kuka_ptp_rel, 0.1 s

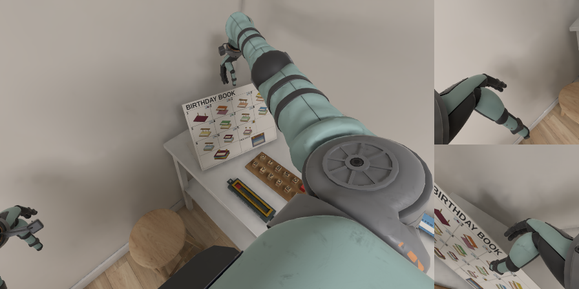R joints 68 49 -14 16 72 -96 14, 558 -539 1106, -38 8 -92, 90 -18 -39, 56, tips 12 5 104, 18 74 105, 4 74 105. L joints 18 7 -6 117 42 -119 54, 454 186 1040, 0 0 -100, -100 0 0, 81, tips 13 10 103, 18 -89 104, 3 -90 105. Torso joints 401. Base. Head -40 49. Camera 59 -51 1531, 50 -42 -76, -64 -77 1

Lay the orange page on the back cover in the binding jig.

R: PTP_REL {A1 -0.08, A2 0.01, A3 0.03, A4 0.17, A5 0.03, A6 -0.09, A7 0.12}
R: GRIP(56.3)
